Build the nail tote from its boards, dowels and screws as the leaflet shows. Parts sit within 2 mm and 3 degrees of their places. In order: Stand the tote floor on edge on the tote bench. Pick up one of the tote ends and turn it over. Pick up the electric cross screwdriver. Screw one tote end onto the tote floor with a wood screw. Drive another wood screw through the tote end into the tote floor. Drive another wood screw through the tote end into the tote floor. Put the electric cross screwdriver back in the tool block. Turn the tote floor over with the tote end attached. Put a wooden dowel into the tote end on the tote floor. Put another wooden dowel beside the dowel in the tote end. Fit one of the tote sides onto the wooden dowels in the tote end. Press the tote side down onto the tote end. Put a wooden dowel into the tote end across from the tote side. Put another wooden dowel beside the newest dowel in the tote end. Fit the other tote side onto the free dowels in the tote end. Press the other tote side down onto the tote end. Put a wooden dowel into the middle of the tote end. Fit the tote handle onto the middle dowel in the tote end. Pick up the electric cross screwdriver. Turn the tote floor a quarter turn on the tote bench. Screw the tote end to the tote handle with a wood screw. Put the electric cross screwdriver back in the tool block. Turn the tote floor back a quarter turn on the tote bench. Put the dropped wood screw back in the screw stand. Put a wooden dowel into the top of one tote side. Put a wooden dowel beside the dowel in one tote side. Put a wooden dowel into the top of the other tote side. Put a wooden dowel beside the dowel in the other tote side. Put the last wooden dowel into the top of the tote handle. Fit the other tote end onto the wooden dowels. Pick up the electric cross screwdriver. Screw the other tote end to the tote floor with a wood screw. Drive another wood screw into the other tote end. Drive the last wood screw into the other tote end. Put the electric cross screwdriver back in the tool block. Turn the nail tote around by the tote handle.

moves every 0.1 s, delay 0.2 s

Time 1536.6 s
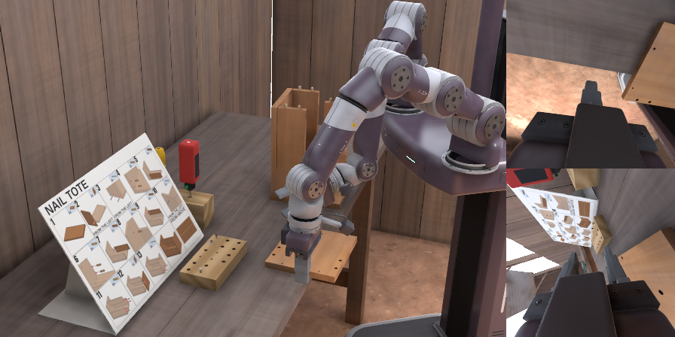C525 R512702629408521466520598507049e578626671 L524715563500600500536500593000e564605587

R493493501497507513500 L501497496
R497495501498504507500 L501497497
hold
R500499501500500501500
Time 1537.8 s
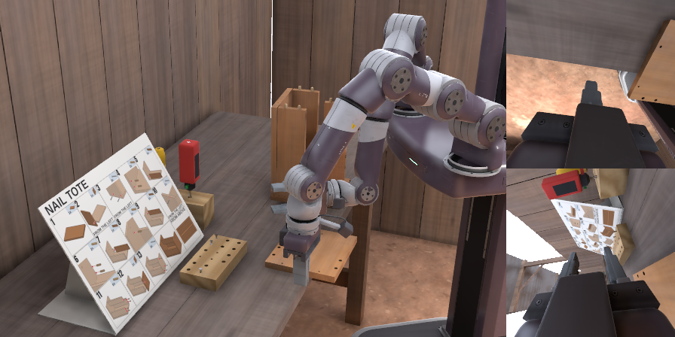C525 R510699627402500481500600500049e582636662 L523714559501600500541500591000e565606582

B481560449
L499500500500500499500 B481559449
B483554454
B485547460
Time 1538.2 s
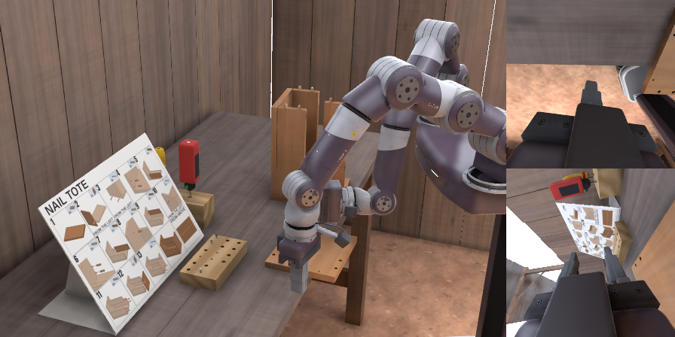C525 R518699622400500495500600500049e593636646 L521715552501600500554499584000e565606570

B488535469
B492523480
B496510491
B494508492
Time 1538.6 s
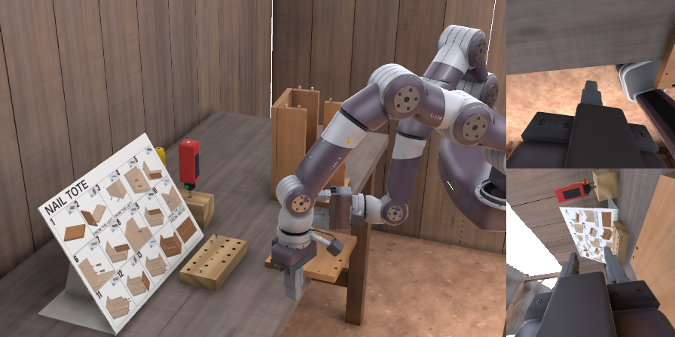C525 R522699618400500505500600500049e599636636 L518715549501600500562499579000e564606562

B487515483
B478528470
B471539459
R503498496 B465546452
